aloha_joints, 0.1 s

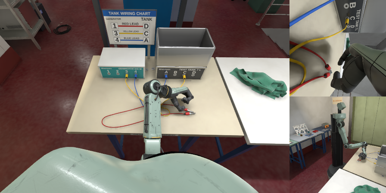R joints -39 14 100 -59 -97 2, 568 127 46, 2 -77 -64, 100 2 0, 13, tips 22 34 128, 23 79 131, 8 52 89, -13 48 80. Torso joints 592. Base. Head 39 55. Camera 86 46 741, 45 37 -81, 63 -78 0
[-0.673, 0.248, 1.750, -1.033, -1.687, 0.038, 0.11, 0.022, 0.034, 0.128, 0.023, 0.079, 0.131, 0.008, 0.052, 0.089, -0.013, 0.048, 0.080, 0.592, 0.000, 0.000, 0.000, 0.682, 0.952]

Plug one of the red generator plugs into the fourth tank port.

[-0.660, 0.258, 1.737, -1.004, -1.697, 0.004, 0.12, 0.022, 0.034, 0.128, 0.024, 0.079, 0.130, 0.008, 0.052, 0.088, -0.013, 0.048, 0.080, 0.591, 0.000, 0.000, 0.000, 0.681, 0.952]
